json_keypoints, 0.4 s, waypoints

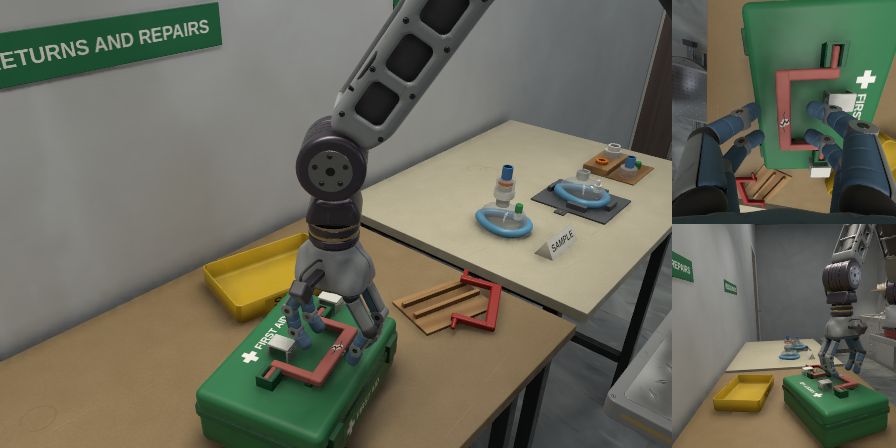R 647 336 126, -1 0 -100, 95 30 -1, 50, tips 18 -33 146, 18 33 146, -18 33 146, -18 -33 146. Camera 234 759 627, 61 -63 -49, -72 -70 0
{"arm": {"points": [648.2, 335.0, 245.9, 614.0, 324.9, 126.1, 680.6, 346.2, 125.7], "thumb": [18.3, -32.8, 146.3], "index": [18.4, 33.1, 146.5], "middle": [-18.4, 32.7, 146.4], "ring": [-18.4, -32.6, 146.5]}}

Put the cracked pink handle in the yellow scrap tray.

{"arm": {"points": [648.5, 335.5, 226.1, 629.8, 329.4, 106.2, 665.9, 341.2, 106.0], "thumb": [18.3, -16.0, 146.3], "index": [18.4, 15.1, 146.5], "middle": [-18.4, 14.6, 146.4], "ring": [-18.4, -14.5, 146.5]}}
